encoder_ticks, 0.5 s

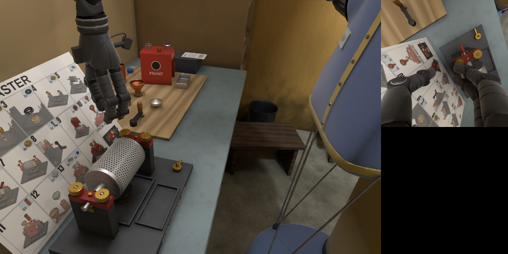R joints 121 2 -115 97 -63 28 42, 703 167 983, -1 0 -100, -79 61 0, 39, tips 0 -32 176, 15 30 178, -15 30 178. Torso joints 606. Camera 420 673 1293, 13 -83 -55, -98 -18 3
3424,2072,740,3150,1331,2368,2526,39,0,-32,176,15,30,178,-15,30,178,606

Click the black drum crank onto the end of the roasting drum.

3456,2172,646,3234,1394,2347,2139,40,0,-32,176,15,30,178,-15,30,178,606
